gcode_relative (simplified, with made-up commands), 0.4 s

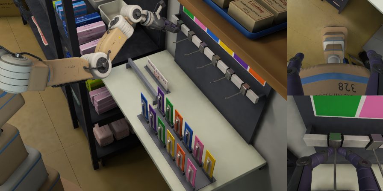R 690 -507 267, 67 -52 -53, -60 -80 2, 6, tips 0 -11 146, 0 12 147. L 284 -26 437, 0 0 -100, 0 -100 0, 126, tips 0 75 146, 0 -74 147. Base. Camera -442 -917 1124, 61 30 -73, 45 -89 1

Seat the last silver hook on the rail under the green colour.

T1 G91 G1 X0.0 Y0.0 Z0.0 A0.0 B0.0 C0.0 S18.8
T1 M100 (thumb) 0.0 -28.5 12.0
T1 M100 (index) 0.0 37.4 17.9
